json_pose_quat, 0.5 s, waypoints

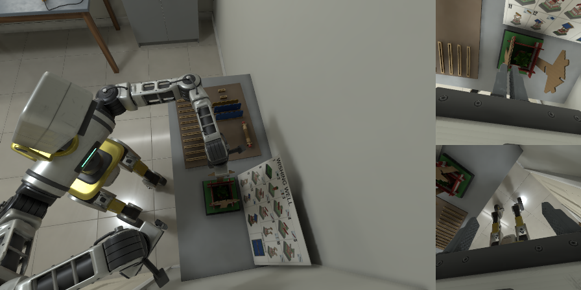R 450 -143 449, 0 0 -100, -10 -100 0, 110. L 526 200 280, 14 9 -99, 55 -84 0, 7. Base. Camera 584 -62 1123, -13 38 -92, 91 42 4
{"right": {"position": [0.450, -0.143, 0.449], "rotation": [0.002, 0.999, -0.048, 0.002], "gripper": 0.110}, "left": {"position": [0.526, 0.200, 0.280], "rotation": [0.023, -0.955, -0.284, -0.081], "gripper": 0.007}, "base": [0.000, 0.000, 0.000]}

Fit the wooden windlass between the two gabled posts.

{"left": {"position": [0.525, 0.234, 0.276], "rotation": [0.050, -0.974, -0.203, -0.090], "gripper": 0.029}}
